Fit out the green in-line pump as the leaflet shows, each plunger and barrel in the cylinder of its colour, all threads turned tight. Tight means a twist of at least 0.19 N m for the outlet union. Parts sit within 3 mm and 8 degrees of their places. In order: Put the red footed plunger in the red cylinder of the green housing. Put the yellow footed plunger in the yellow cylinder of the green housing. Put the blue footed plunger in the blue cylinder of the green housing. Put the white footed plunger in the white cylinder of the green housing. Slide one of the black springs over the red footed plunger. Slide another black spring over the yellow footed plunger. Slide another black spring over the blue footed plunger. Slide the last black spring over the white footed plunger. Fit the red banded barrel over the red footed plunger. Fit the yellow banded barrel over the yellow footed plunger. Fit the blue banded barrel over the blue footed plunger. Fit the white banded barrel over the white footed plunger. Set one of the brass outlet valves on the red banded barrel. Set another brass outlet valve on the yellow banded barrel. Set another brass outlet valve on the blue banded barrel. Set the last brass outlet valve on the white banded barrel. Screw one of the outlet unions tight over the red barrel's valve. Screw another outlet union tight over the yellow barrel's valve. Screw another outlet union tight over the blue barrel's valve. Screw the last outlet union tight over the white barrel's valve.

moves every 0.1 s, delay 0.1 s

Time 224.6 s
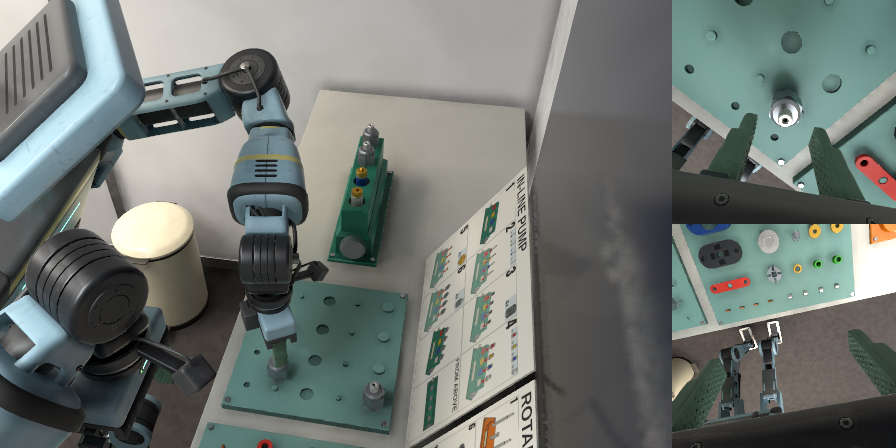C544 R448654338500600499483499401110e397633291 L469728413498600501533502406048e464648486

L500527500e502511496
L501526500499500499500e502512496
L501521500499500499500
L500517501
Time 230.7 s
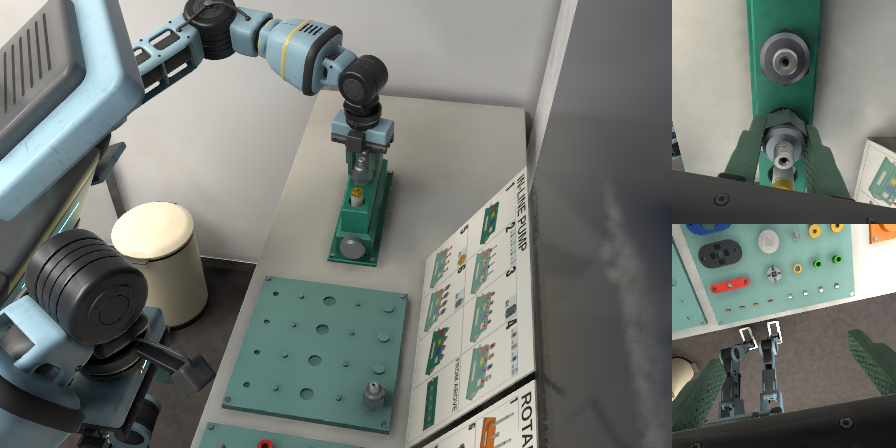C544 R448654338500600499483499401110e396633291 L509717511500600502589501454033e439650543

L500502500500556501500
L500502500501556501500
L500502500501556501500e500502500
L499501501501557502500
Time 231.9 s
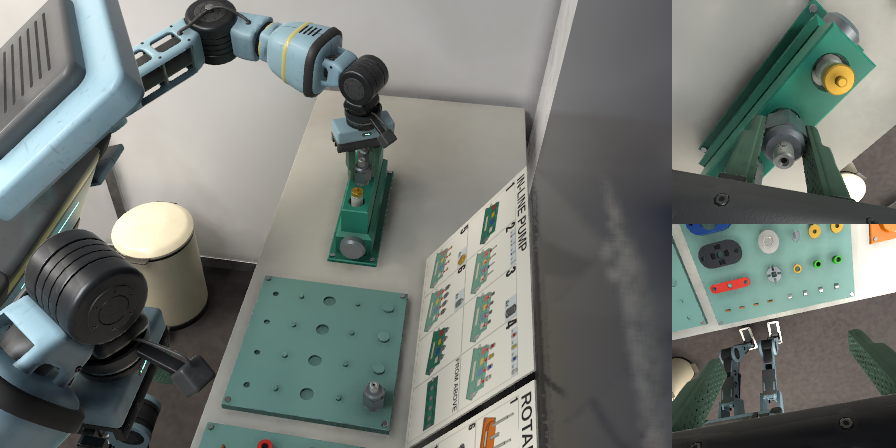C544 R448654338500600499483499401110e396633291 L509717510499600500401499483033e439653543

L500501502502556500500
L501501502502556500500e501502499
L501501502502556500500
L501501502502556500500e499500500
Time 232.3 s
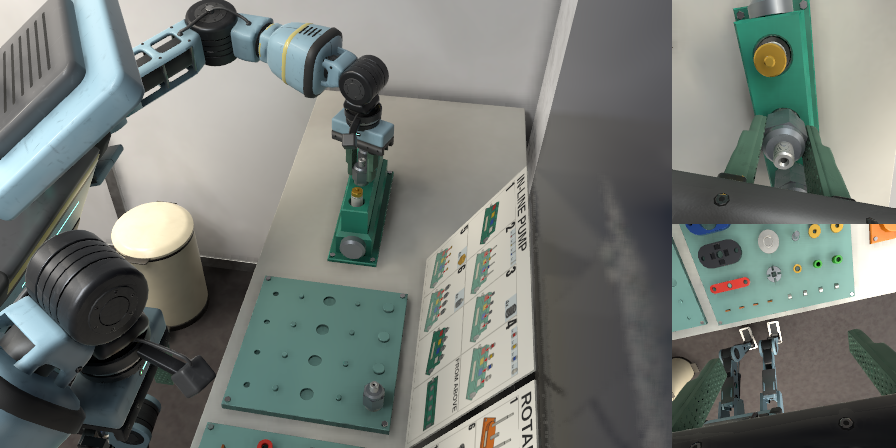C544 R448654338500600499483499401110e396633291 L509717510499600500421499561033e439654543

L501501502502556500500
L501501502502555500500e499500500
L501501502501548500500
L501501501501538500500
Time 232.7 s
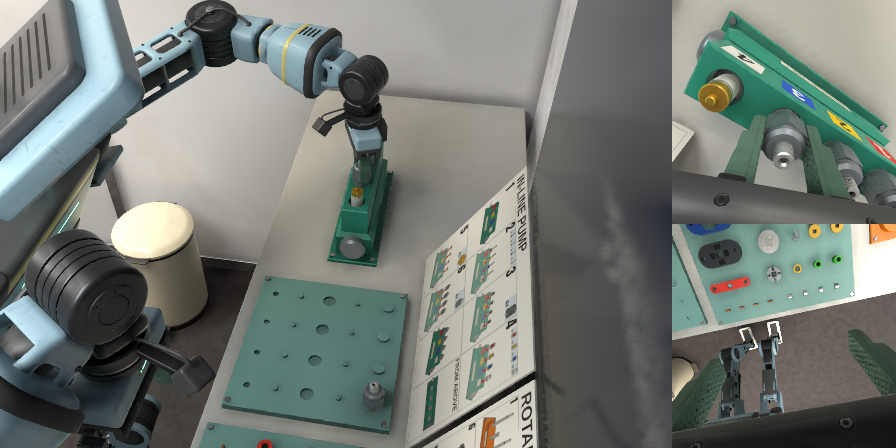C544 R448654338500600499483499401110e396633291 L508717510499600501491499600033e439654544

L501501501501522499500
hold
hold
hold
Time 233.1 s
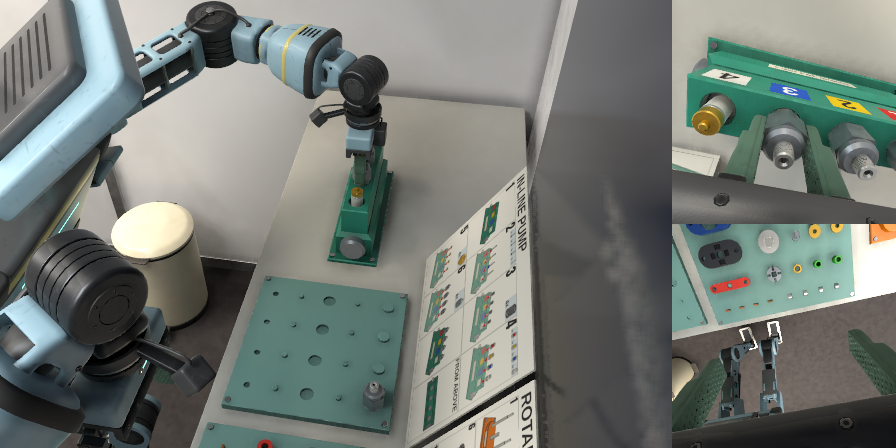C544 R448654338500600499483499401110e396633291 L508717510499600501518499598033e439655544

L501501501501500499513
hold
hold
hold
L500499500500490500500
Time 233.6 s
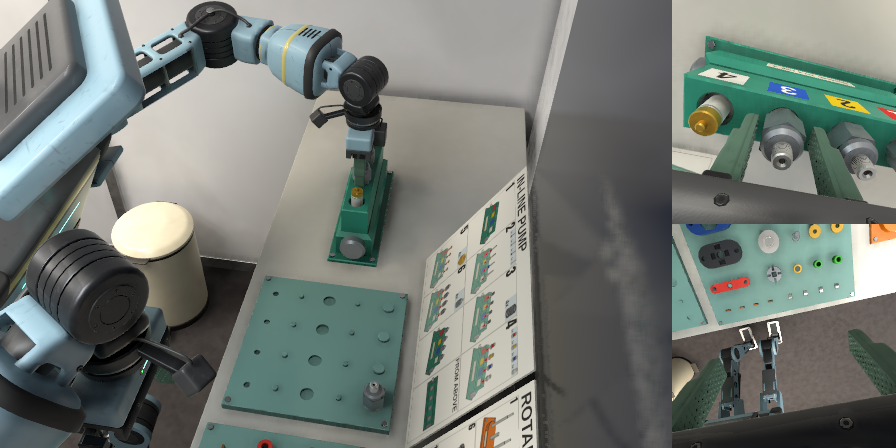C544 R448654338500600499483499401110e396633291 L509717511499600502518499598046e439655544

L500500500500473500500e501497500
L500500499500458500500
Re500499501 L500500499500449499500e500496499
L500501500500445499500
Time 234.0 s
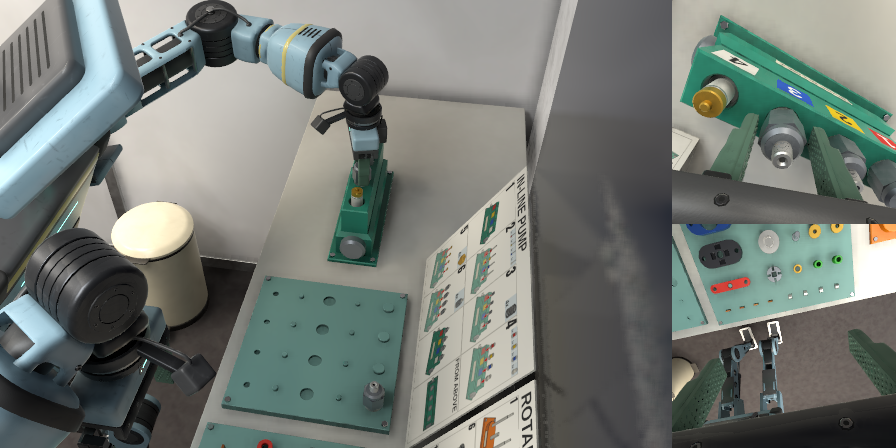C544 R448654338500600499483499401110e396633291 L509717511499600502482498598046e439654544

L500499500500444499500
L500498500500444500500e499496499
L500500500500444500500
L500500500500444499500
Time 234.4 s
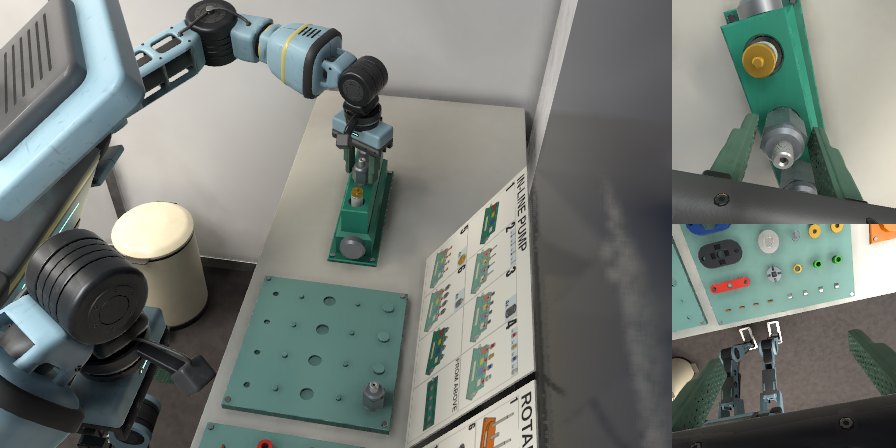C544 R448654338500600499483499401110e396633291 L509717511499600502416498554046e439653543

L499500500500444499500e500499500
L499500500500444500500
L500500500500444500500e499496499
L500500500500444499500
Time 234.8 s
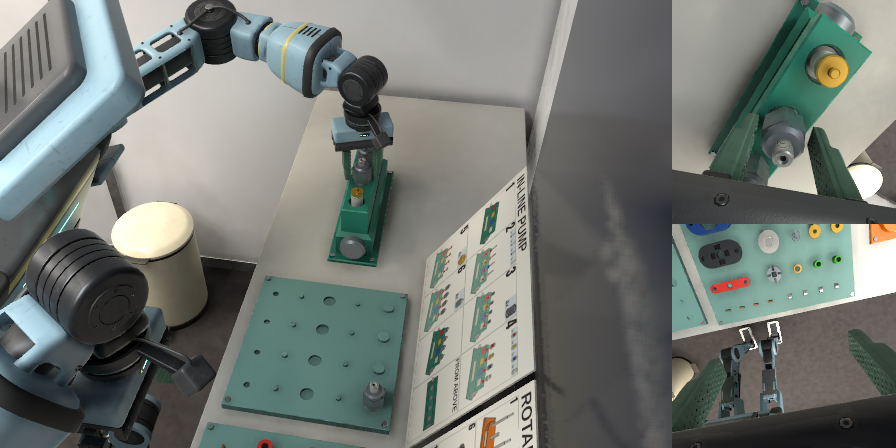C544 R448654338500600499483499401110e396633291 L508717511500600502401500484046e439653543

L500499500500444499500
L500500500500444499500e500496499
L500501500500444499500
L501500499499444499500
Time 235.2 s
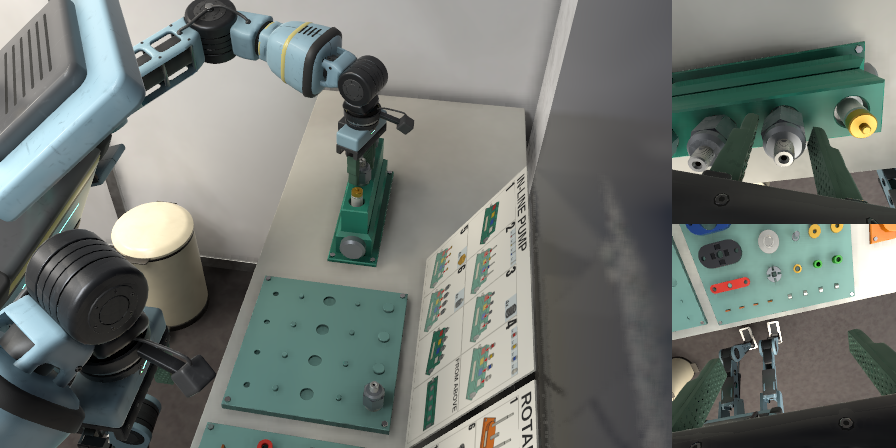C544 R448654338500600499483499401110e396633291 L508717511499600502455502411046e439652543

L500500500499444499500e500499500
L500500500500444500500
L500500500500444500500e501496498
L500500500500444499500
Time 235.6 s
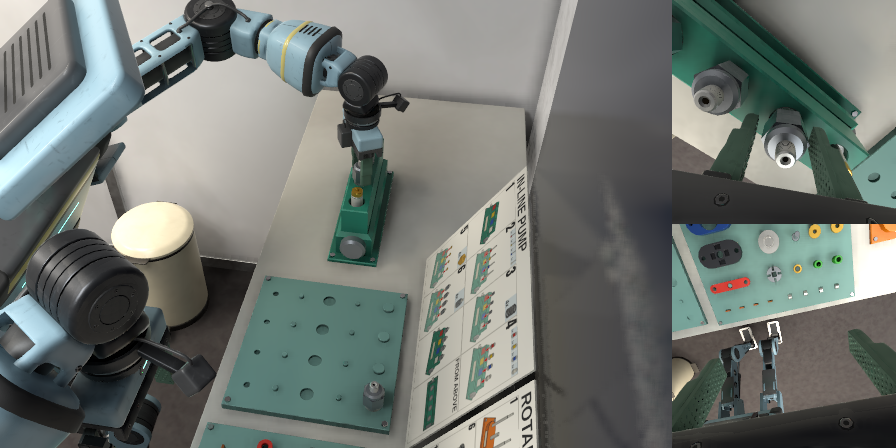C544 R448654338500600499483499401110e396633291 L509717511499600502536502407046e439651543

L500499500500444499500
L499501500500444499500e500496499
L500500500500444499500
L500499500500447499500
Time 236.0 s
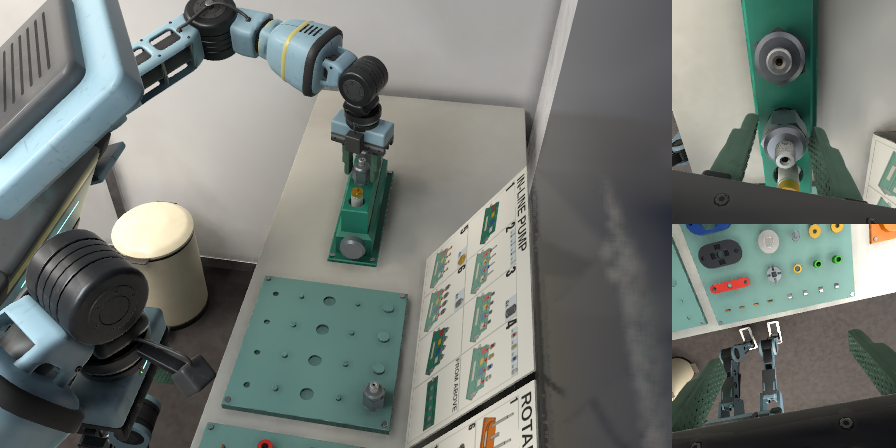C544 R448654338500600499483499401110e396633291 L508717511499600502593502464046e439650542

L500500500499452499500
L500501500499465499500e499497500
L500500500500483500500
hold
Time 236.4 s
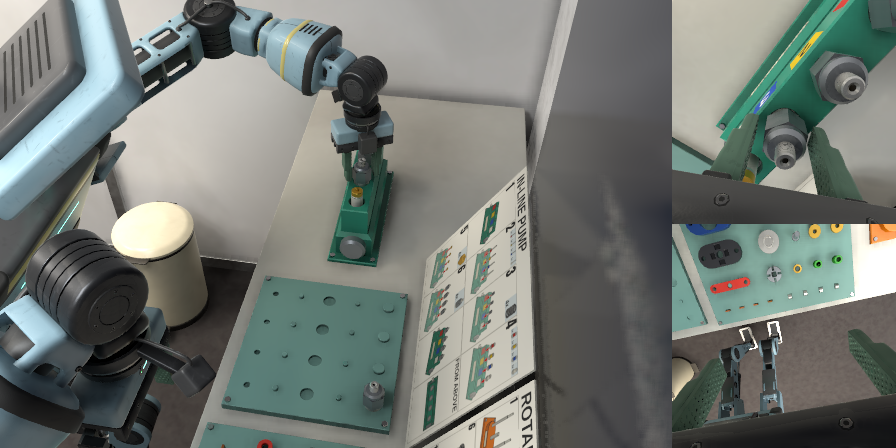C544 R448654338500600499483499401110e396633291 L508717511500600502595500531046e439649542

hold
L500500500500501500460
L500500500500501500460
L500500500500500500460
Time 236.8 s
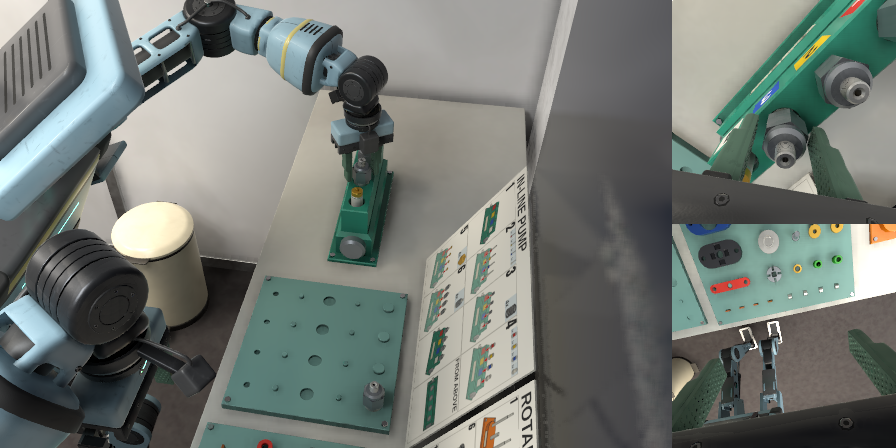C544 R448654338500600499483499401110e396633291 L508717511499600502594500534045e439648542

L499500500500500500467
L500500500500503500500
L500500500500518500500
L500500500500535500500
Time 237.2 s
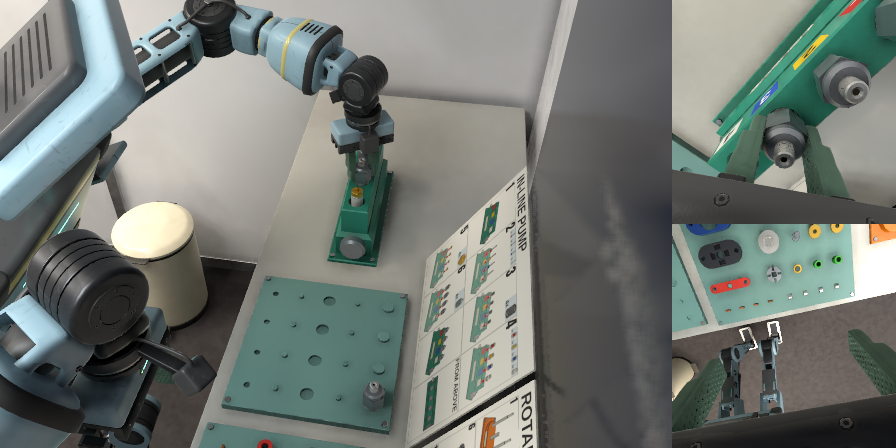C544 R448654338500600499483499401110e396633291 L509717511499600502594500533033e439648542

L499500500500548501500
L499500500500554501500e500500500
L499500500501555501500
L499500500501556501500
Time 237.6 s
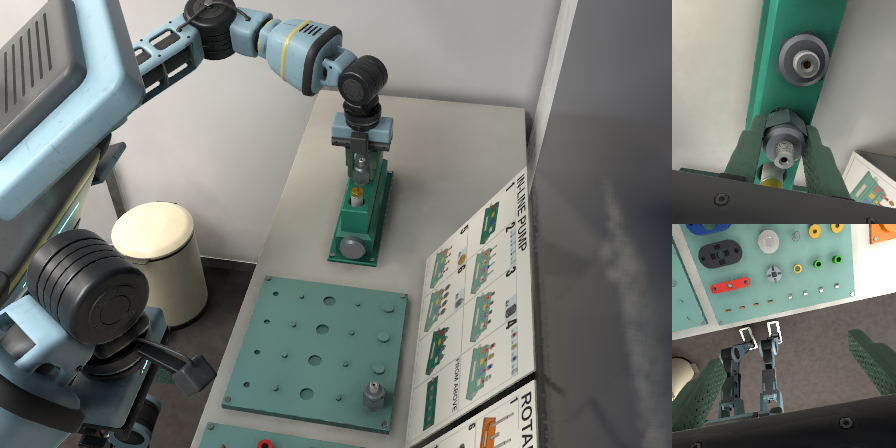C544 R448654338500600499483499401110e396633291 L509717511500600502595500469033e439650543

L499500500501556501500e501503500
L499500500501556502500
L499500500501556502500e502500498
L499500501501556501500
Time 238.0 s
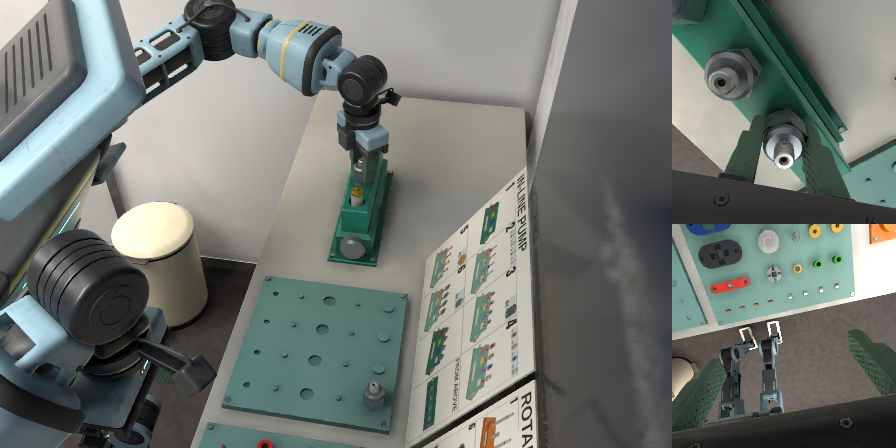C544 R448654338500600499483499401110e396633291 L509717511500600501542501409033e439651543

L499500501502556501500
L499500501502556501500e503501498
L499500501502556501500
L499500501502556501500
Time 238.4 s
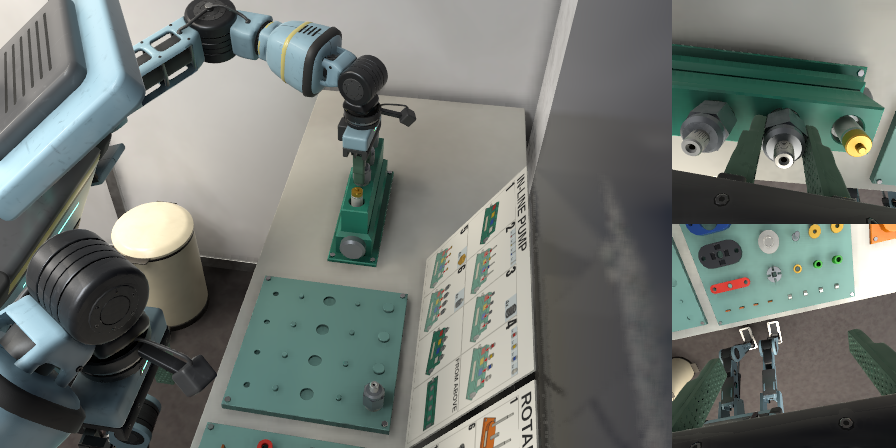C544 R448654338500600499483499401110e396633291 L509717510500600500461500408033e439652543

L499500501502556501500e502500498
L499500501502556501500
L499500501502556500500
L499500501502556500500e500501500
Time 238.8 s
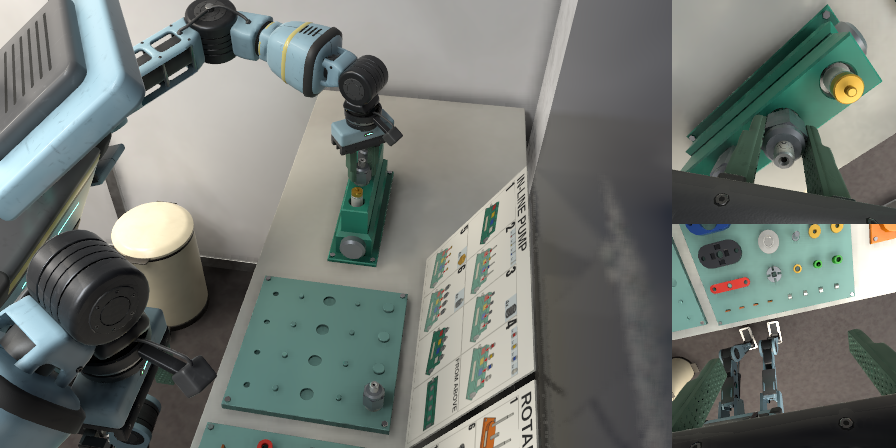C544 R448654338500600499483499401110e396633291 L509717510499600500405499467033e439653543

L499500501502556500500
L499500501502556500500e502501499
L499500501502557500500
L500500501502556500500e500499499
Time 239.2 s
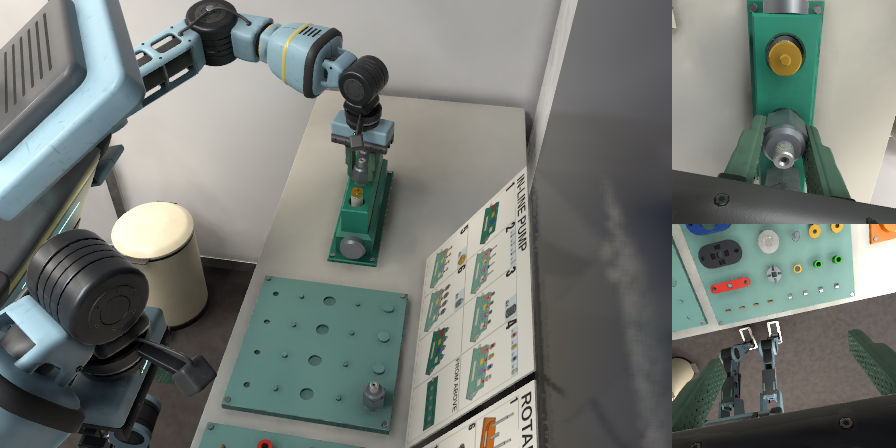C544 R448654338500600499483499401110e396633291 L509717510499600500408499539033e439654544

L500500501502556500500
L500500501501555500500
L500500501501551500500e500501499
L500500501501544500500
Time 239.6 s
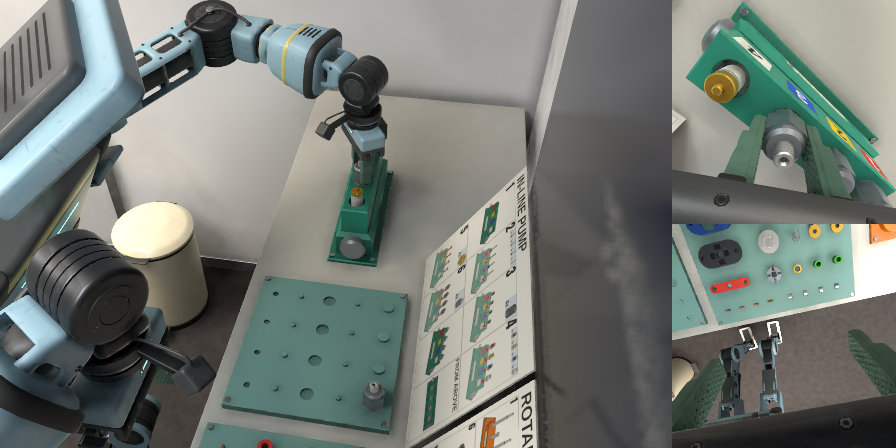C544 R448654338500600499483499401110e396633291 L509717510499600501467499594033e439655544

L500500501501527500500
hold
hold
hold
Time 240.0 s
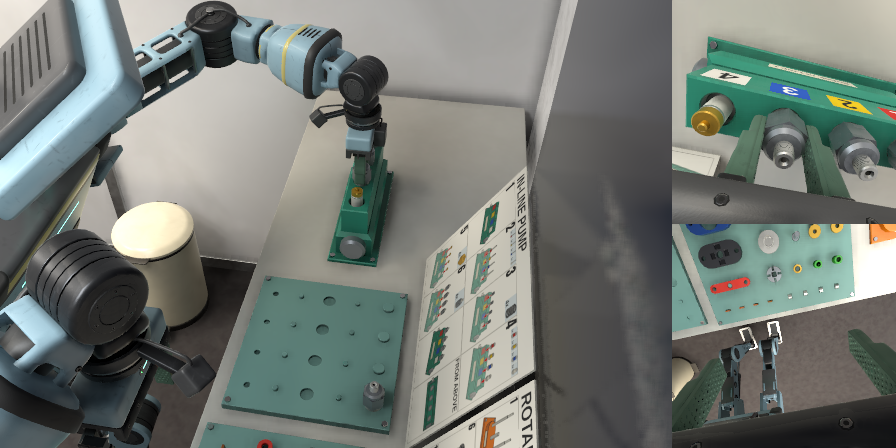C544 R448654338500600499483499401110e396633291 L509717510499600501518499598033e439655544

L500500501501500500513
hold
hold
hold
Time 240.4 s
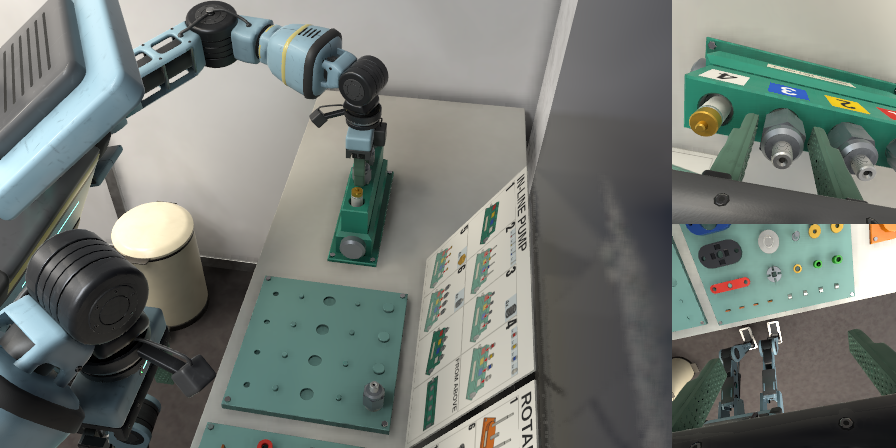C544 R448654338500600499483499401110e396633291 L508717511499600501518499598046e439655544

L500500499501490500500
L500500499501473499500e500498500
Re502503500 L500500500500458499500
L500500500499449499500e500498499
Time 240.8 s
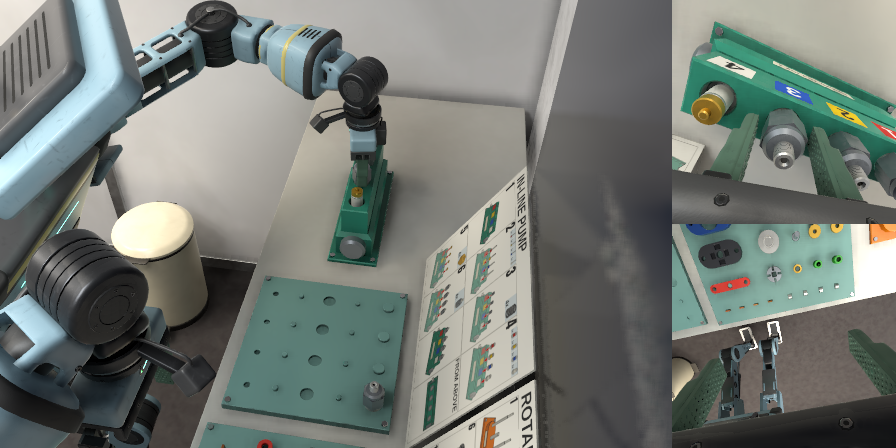C544 R448654338500600499483499401110e396632291 L509717511500600502492498600046e439655544

L500501500499445500500
L500499500500445499500e500496499
L499500500500444500500
L500499500500444499500
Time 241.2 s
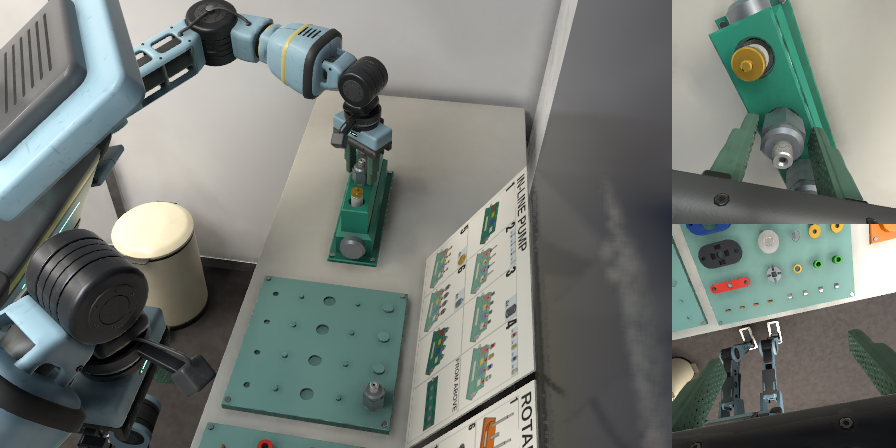C544 R448654338500600499483499401110e397633291 L508717511500600502422498563046e439654544

L500501500500444499500e500497499
L500500500500444499500
L500500500500444500500
L500500500500444500500e500498499
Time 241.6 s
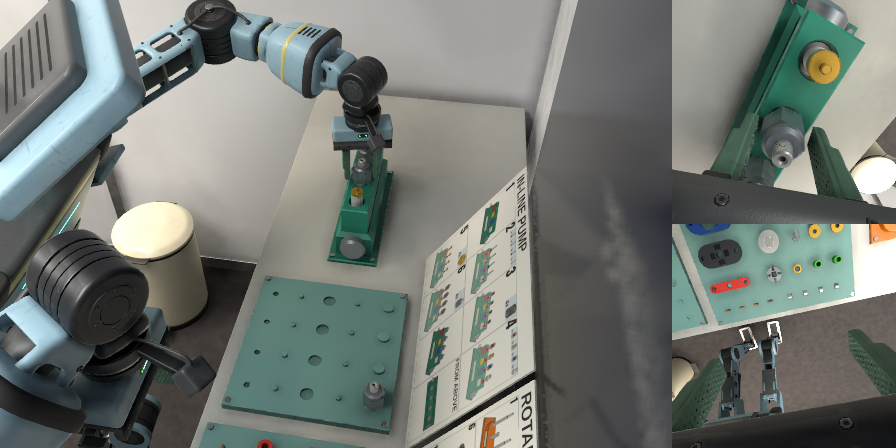C544 R448654338500600499483499401110e397633291 L508717511500600502401500484046e439653543

L500500500500444499500
L500500500500444499500e500496499
L500501500499444499500
L501499500499444499500
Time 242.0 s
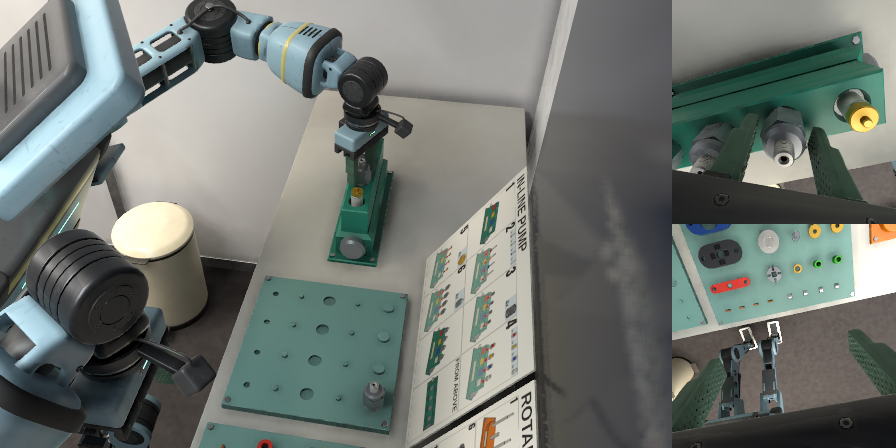C544 R448654338500600499483499401110e397633291 L508717511499600502445502416046e439652543

L500500500500444500500e500498499
L500500500500444500500
L500500499500444499500e500496499
L500500500500444499500
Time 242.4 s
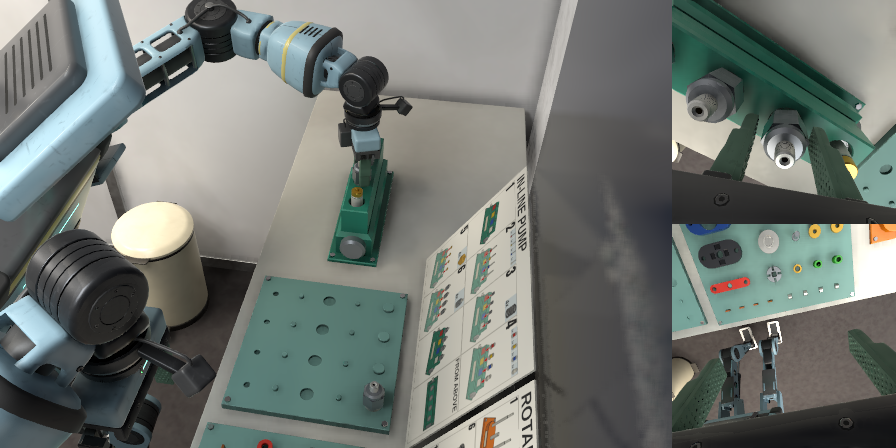C544 R448654338500600499483499401110e397633291 L509717511499600502525502403046e439651543

L500500500500445499500
L500501500500444499500e500497499
L500500500500444499500
L500499500499444499500
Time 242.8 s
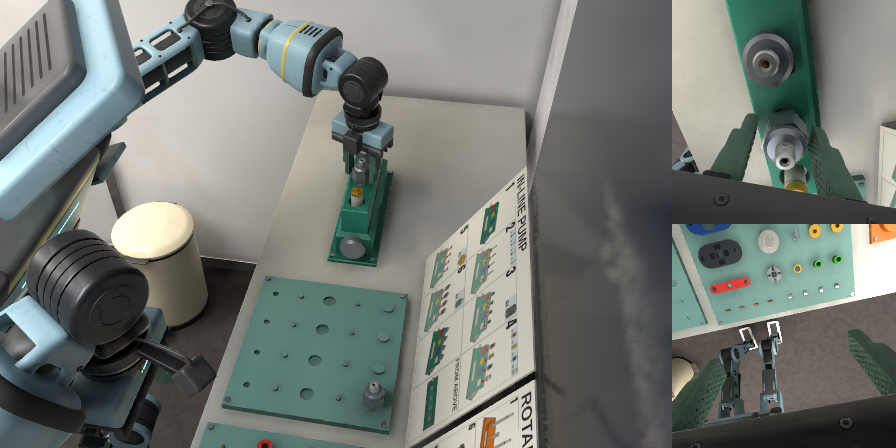C544 R448654338500600499483499401110e397633291 L509717511500600502589502454046e439650543

L500499500499447499500e501497499
L500500500500452500500
L500500500500465500500
L499501500500483500500
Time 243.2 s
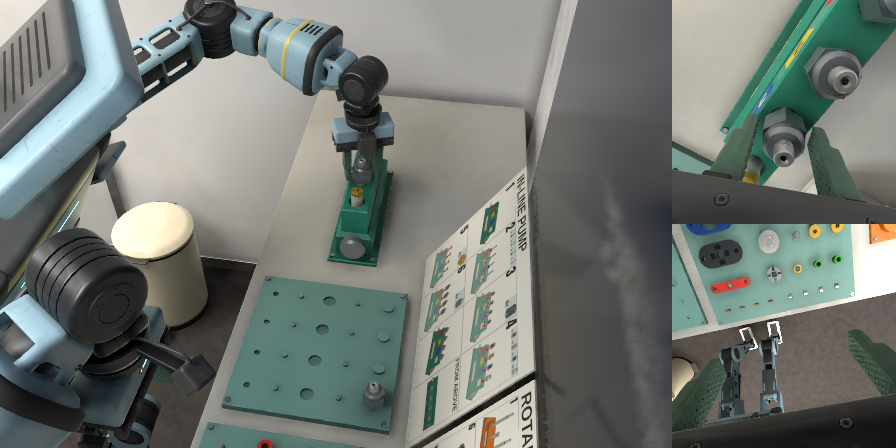C544 R448654338500600499483499401110e396633291 L509717511499600502597500526046e440649542

hold
hold
L500500500500500500460
L500500500500500500460
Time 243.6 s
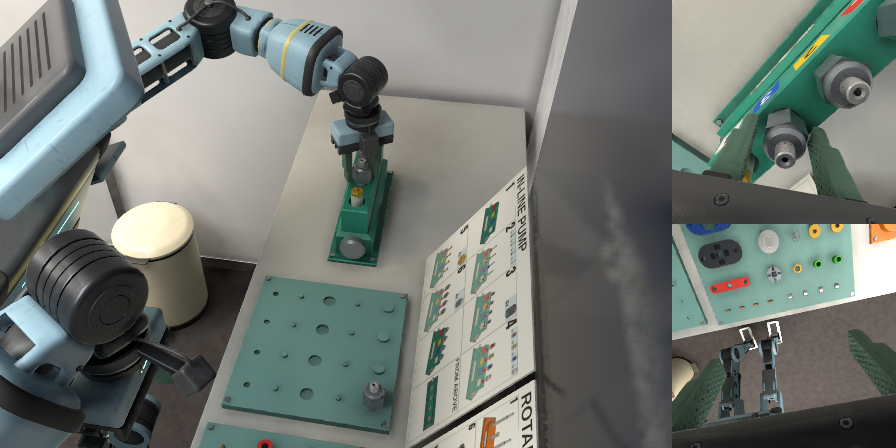C544 R448654338500600499483499401110e396633291 L508717511499600502594500534046e439649542

L500500500500500500460
hold
L499500500500503500500
L499500500500518500500
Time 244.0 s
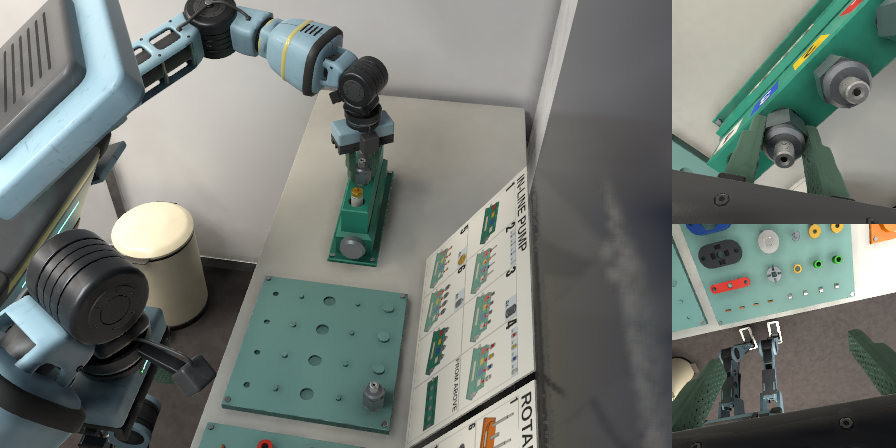C544 R448654338500600499483499401110e396633291 L509717511499600502594500533033e439649542

L499500500500536501500e500501500
L499501500500548501500
L499501500500553501500e500500500
L499501500501555501500
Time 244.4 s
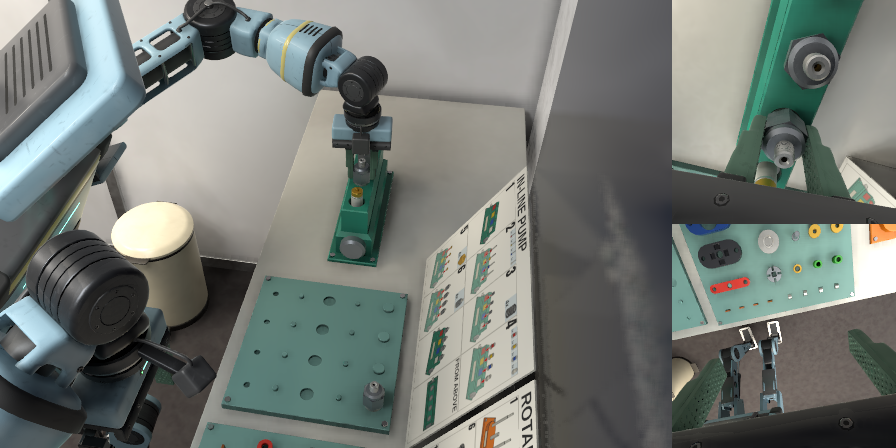C544 R448654338500600499483499401110e397633291 L509717511500600502598500479033e439650543

L499501500501556501500
L499501500501557502500e500503500
L499501500501557502500
L499501501501556502500e501501499
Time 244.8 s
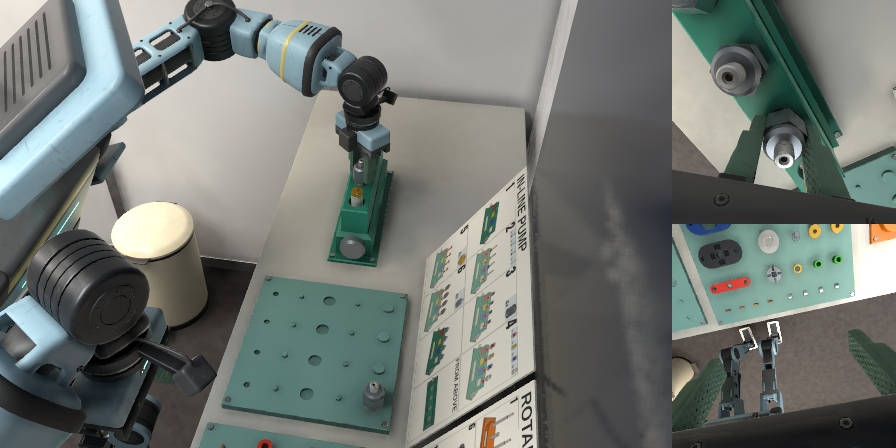C544 R448654338500600499483499401110e397633291 L509717511500600501559501419033e439651543

L499500501502556501500
L499500501502556501500
L499501501502556501500e502500498
L499501501502556501500
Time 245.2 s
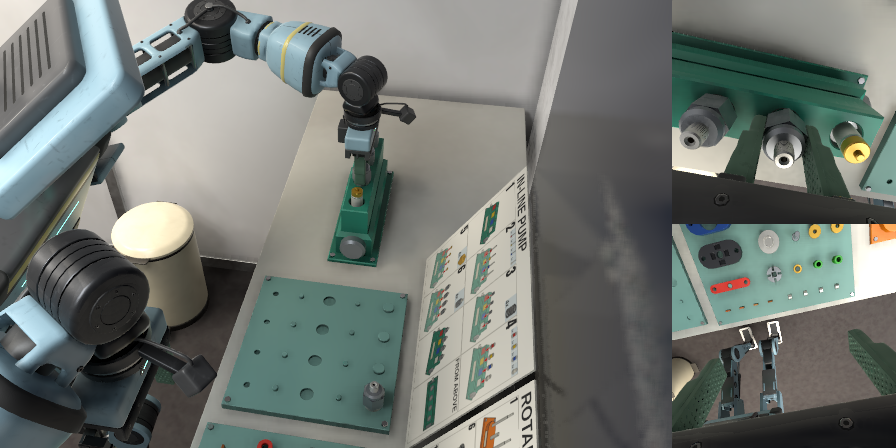C544 R448654338500600499483499401110e396633291 L509717510500600500470500405033e439652544

L499501501502556501500
L499501501502556501500e501501499
L499500501502556501500
L499500501503556500500
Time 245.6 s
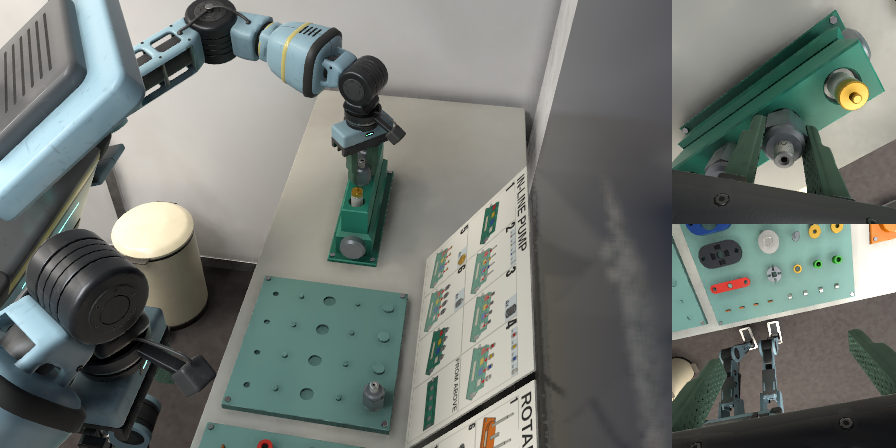C544 R448654338500600499483499401110e397633291 L509717510500600500414500449033e439653544

L499500501502556500500e501500499
L499500501502556500500
L499500501502556500500
L499500501502556500500e500501500
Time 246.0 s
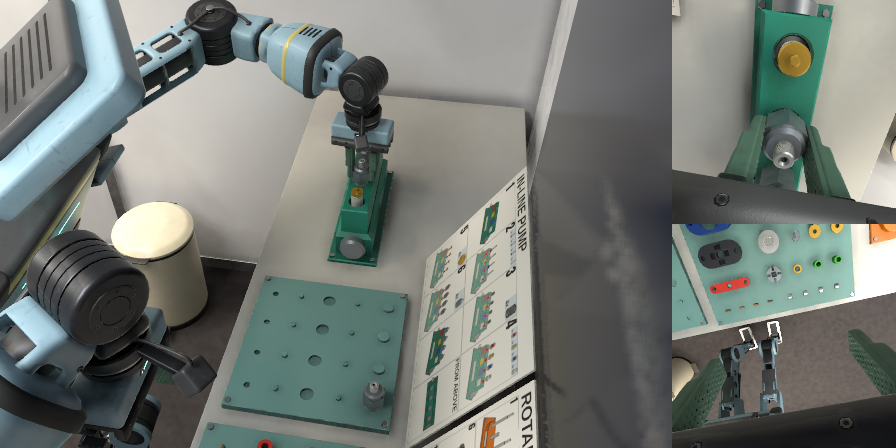C544 R448654338500600499483499401110e397633291 L509717510499600501408499539033e439653543

L499500501501556500500
L500500501501556500500
L500500501501556500500e501501499
L500500501501551500500
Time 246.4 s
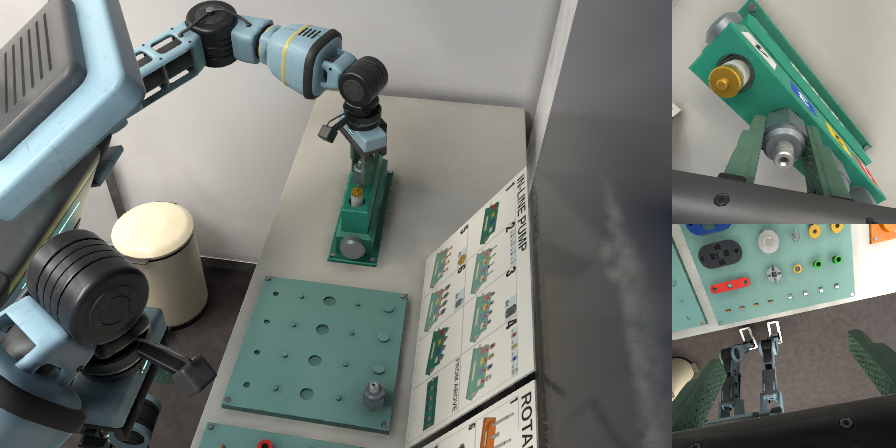C544 R448654338500600499483499401110e397633291 L509717510499600501467499594033e439655544

L500500501502543500500
L500500501502526500500
hold
L500500501501502500500
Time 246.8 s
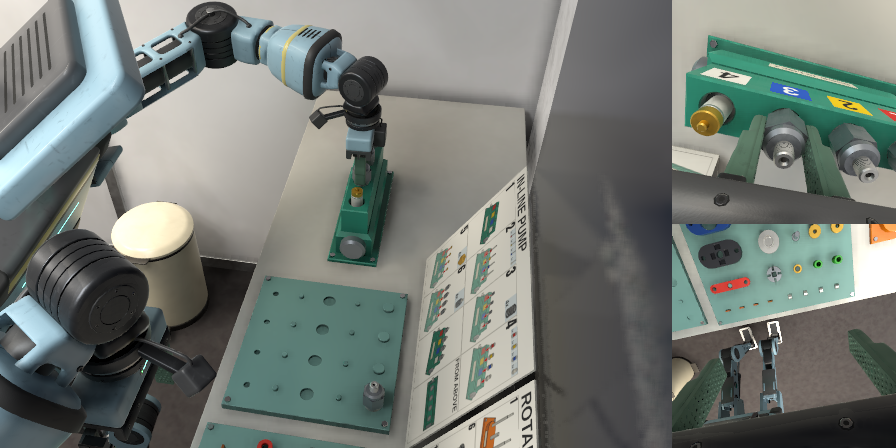C544 R448654338500600499483499401110e397633291 L509717510499600501518499598033e439655544

hold
hold
L500500501501500500513
hold
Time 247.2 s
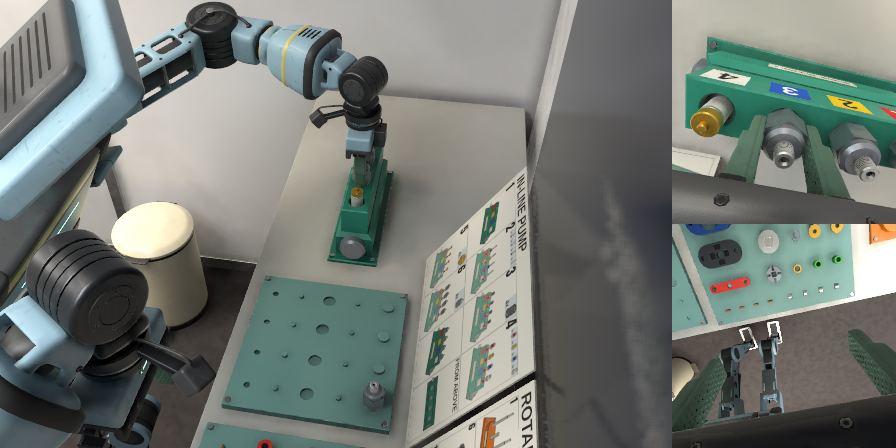C544 R448654338500600499483499401110e396633291 L509717510499600501519499598033e439655544

hold
L500500500501500500500
L500500499501497500500
L500500499500482500500e501496499
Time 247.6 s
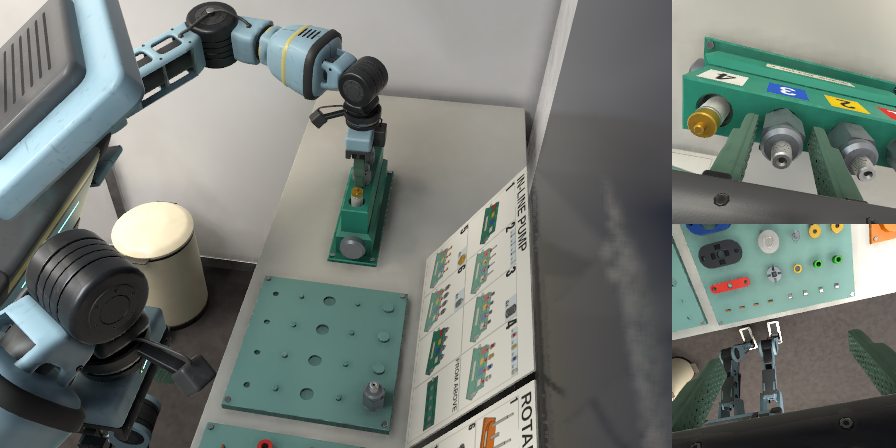C544 R448654338500600499483499401110e397633291 L509718511499600502518498598046e439655544

L500500500500465500500
L500500500500453499500
Re499501500 L499501500500447499500e500498500
L500500500500444499500
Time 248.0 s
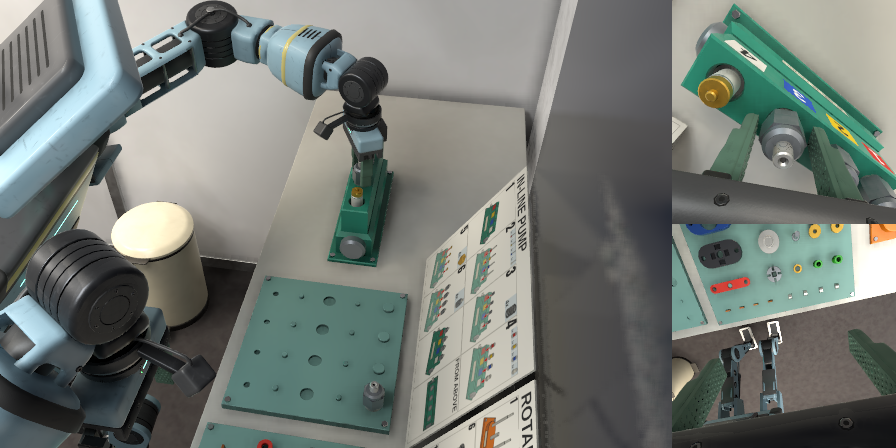C544 R448654338500600499483499401110e396633291 L508718511499600502464498593046e439655544

L500499500500444499500
L500499500500444499500e500497499
L500501500500444500500
L501500500500444499500
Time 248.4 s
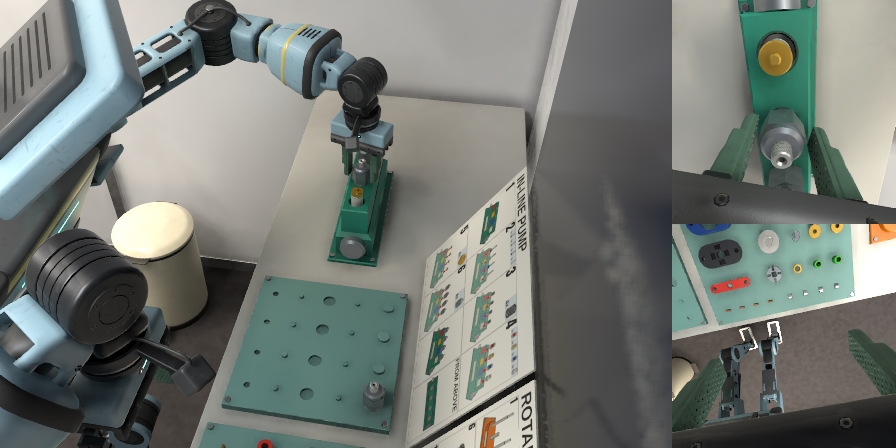C544 R448654338500600499483499401110e396633291 L508718511500600502407499536046e439654544

L500500500500444499500e500498499
L500500500499444499500
L500500500499444499500e499497500
L500500500500444500500
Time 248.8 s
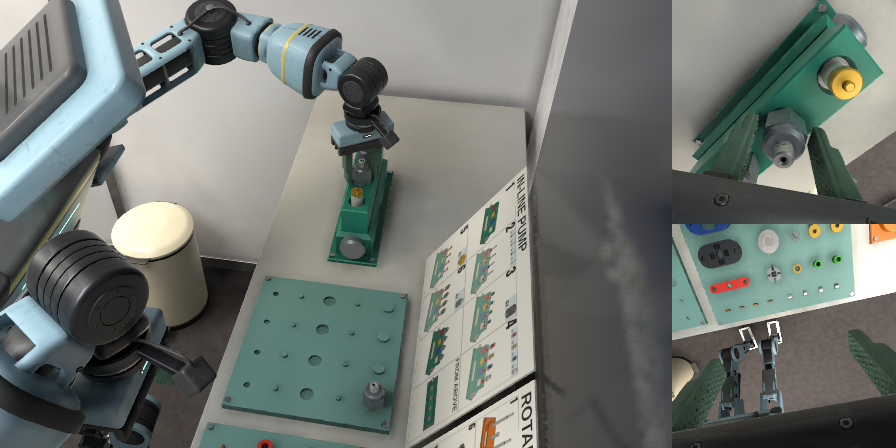C544 R448654338500600499483499401110e396633291 L509718511500600502411501455046e439653543

L500500500500444500500
L500500500500444499500e500496499
L500500500500444499500
L500499499500444499500
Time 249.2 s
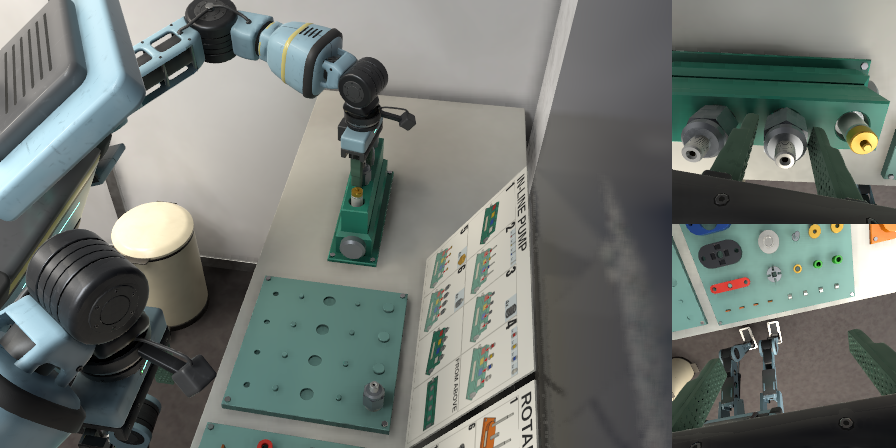C544 R448654338500600499483499401110e396633291 L509718511500600502473502404046e439652543

L500500500499444499500e500499500
L500500500499444499500
L500500500500444500500e501496498
L499500500500444500500
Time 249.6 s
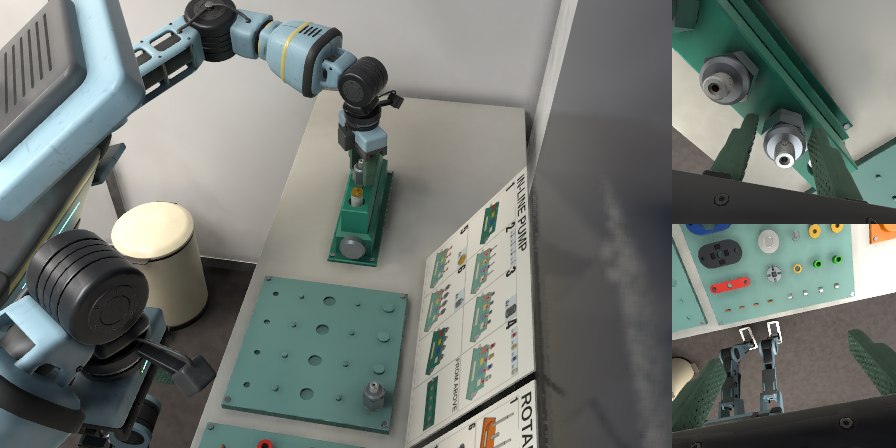C544 R448654338500600499483499401110e396633291 L509718511500600502553502416046e439651543

L500500500500444499500
L500501500500444499500e499498500
L500500500500445499500
L500500500500449499500e500496499
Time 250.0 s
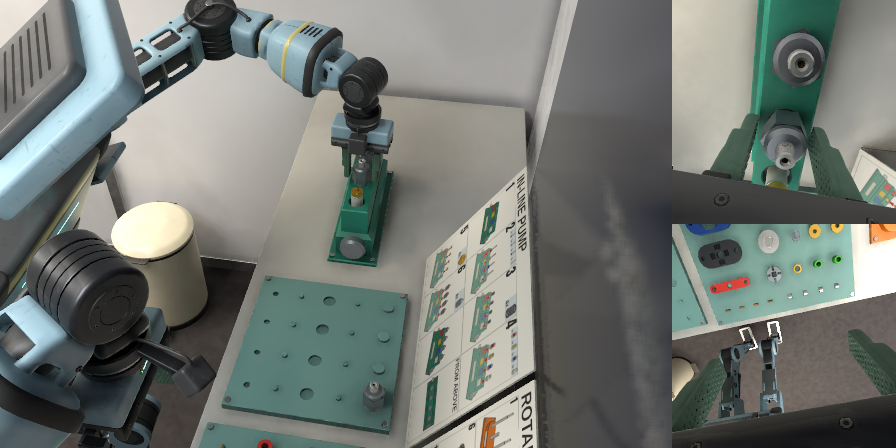C544 R448654338500600499483499401110e396633291 L509718511499600502598501483046e439650543

L500500500500457499500
L500499500500474500500
hold
hold
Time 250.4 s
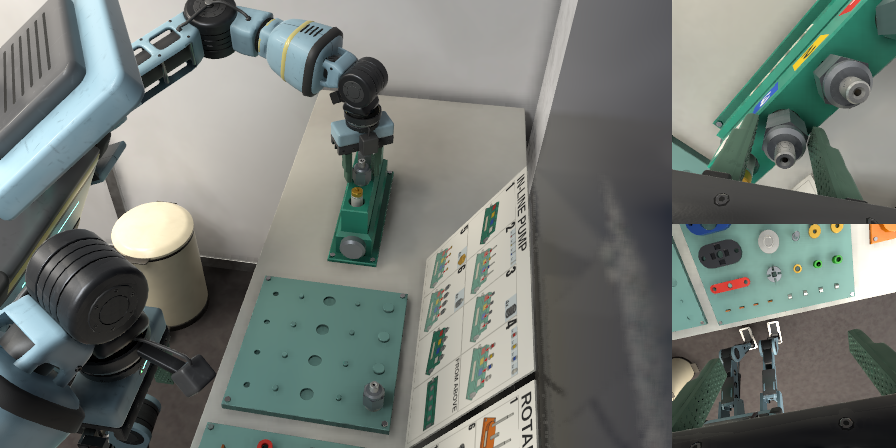C544 R448654338500600499483499401110e396633291 L508717511499600502594500533046e440649542

hold
L500500500500500500460
L500501500500500500460
L500501500500500500463
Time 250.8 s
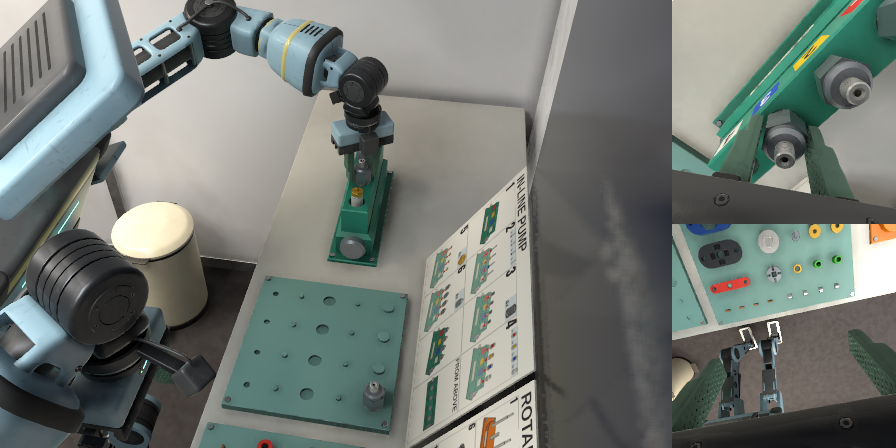C544 R448654338500600499483499401110e396633291 L509717511499600502594500533033e440649542

hold
L500501500500510500500
L500501500500527500500
L500501500500542500500e499501501
